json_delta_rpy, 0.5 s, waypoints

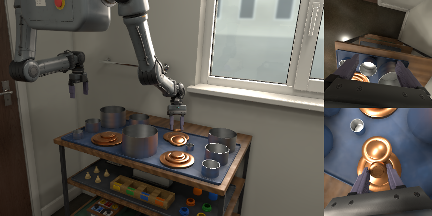R 424 -293 61, -35 -21 -91, -57 82 3, 44. L 311 275 190, 0 0 -100, 100 0 0, 94. Base. Camera -792 -811 576, 85 43 -29, 46 -89 3

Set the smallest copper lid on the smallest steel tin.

{"right": {"position": {"x": -55.3, "y": -63.5, "z": 8.0}, "rotation": {"roll": 9.7, "pitch": -9.8, "yaw": 30.1}, "grip": 0.41}, "left": {"position": {"x": -0.1, "y": 0.0, "z": 0.0}}}
